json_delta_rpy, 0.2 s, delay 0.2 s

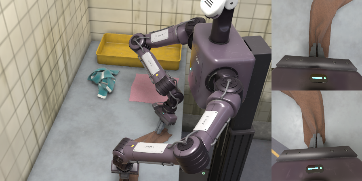R 267 -33 35, 36 17 -92, 42 -91 0, 3. L 446 200 35, -7 -40 -91, -98 18 0, 4. Base. Camera 508 1128 1266, -8 -77 -64, -99 11 0

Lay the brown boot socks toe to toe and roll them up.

{"right": {"position": {"x": -1.5, "y": 1.7, "z": -1.7}, "rotation": {"roll": -0.1, "pitch": -0.2, "yaw": 0.0}, "grip": 0.33}, "left": {"position": {"x": -1.4, "y": 0.7, "z": -1.6}, "rotation": {"roll": -0.1, "pitch": 0.0, "yaw": -0.1}, "grip": 0.33}}
